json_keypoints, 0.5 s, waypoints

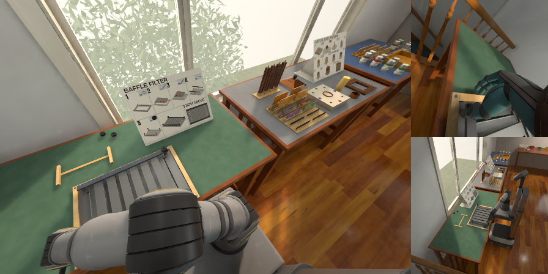R 244 457 55, 0 -1 -100, 60 80 0, 41, tips 13 10 105, 20 63 106, 6 64 106. Base. Camera 5 120 650, 56 -33 -76, -51 -86 0
{"arm": {"points": [243.4, 458.0, 174.6, 225.8, 432.5, 54.7, 262.1, 481.5, 54.5], "thumb": [12.5, 9.9, 105.1], "index": [20.1, 63.3, 105.6], "middle": [5.7, 63.6, 105.7]}, "base": [0.0, 0.0, 0.000]}

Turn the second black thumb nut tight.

{"arm": {"points": [266.8, 464.2, 174.5, 256.8, 440.5, 54.5, 278.1, 487.9, 54.5], "thumb": [11.8, 19.4, 103.7], "middle": [5.7, 63.0, 105.6]}, "base": [0.1, 0.0, 0.000]}
